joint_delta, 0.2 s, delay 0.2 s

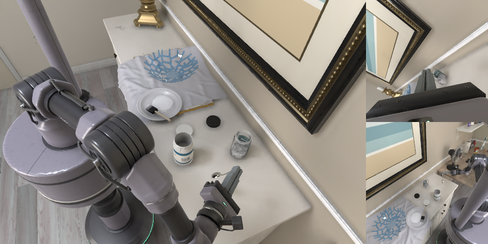R joints 27 71 80 -67 -106 103, 583 7 1118, 33 94 -13, 70 -33 -63, 2. Torso joints 327. Camera 496 -361 1764, -14 62 -77, 97 23 0

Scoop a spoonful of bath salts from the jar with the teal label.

R436472530547470348498
